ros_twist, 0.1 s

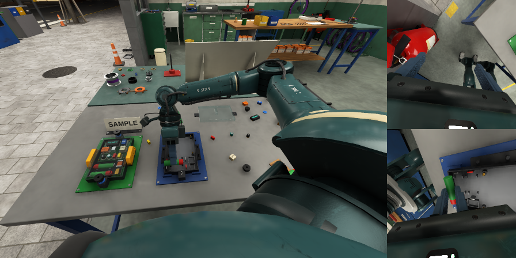R 360 -163 66, -42 25 -87, 75 -45 -49, 17. L 421 416 237, 0 0 -100, 0 -100 0, 110. Base. Head -37 44. Camera 95 -49 479, 58 -43 -69, -60 -80 0

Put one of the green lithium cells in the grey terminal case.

right_twist: {linear: {x: -0.006, y: -0.017, z: -0.021}, angular: {x: -0.21, y: 0.15, z: 0.00}}
right_gripper: {position: 0.000}
left_twist: {linear: {x: 0.000, y: 0.000, z: 0.000}, angular: {x: 0.00, y: 0.00, z: 0.00}}
left_gripper: {position: 0.110}
cmd_vel: {linear: {x: 0.000, y: 0.000}, angular: {z: 0.00}}
head: {pan: 0.00, tilt: 0.00}
